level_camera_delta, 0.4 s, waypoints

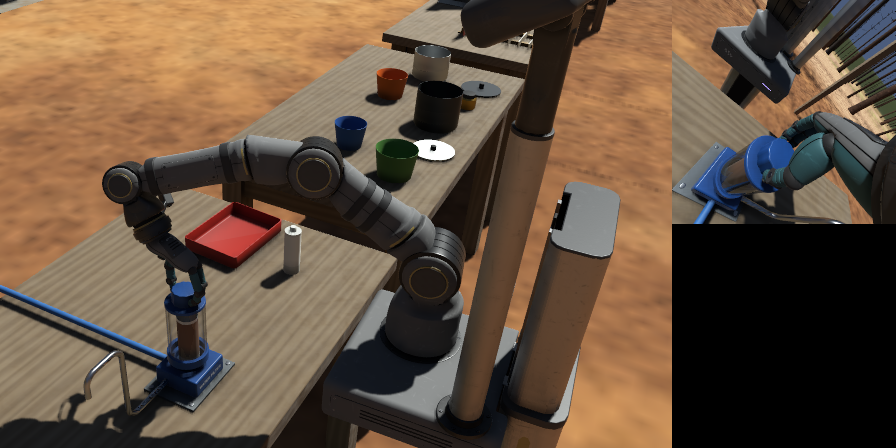R -208 797 978, 0 100 0, 84 0 -55, 36, tips 12 14 105, 18 62 105, 3 62 105. Base. Camera 1003, 4 55 84, 100 -7 0

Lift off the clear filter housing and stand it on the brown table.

R500486499500515500485t503528493i499483495m501489497 B500500500
